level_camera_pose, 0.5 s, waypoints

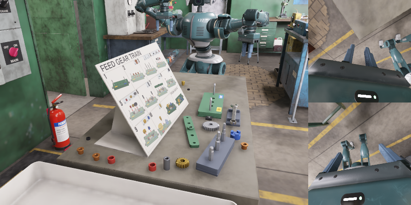R 71 190 1843, 0 100 0, -80 0 61, 110. L 509 286 1332, 0 100 0, -44 0 90, 31. Base. Camera 1274, -1 39 92, 100 2 0
R518548711500600500420500561110 L627571583500600500456500590031 B500500500

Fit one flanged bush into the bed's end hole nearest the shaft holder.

B461544467
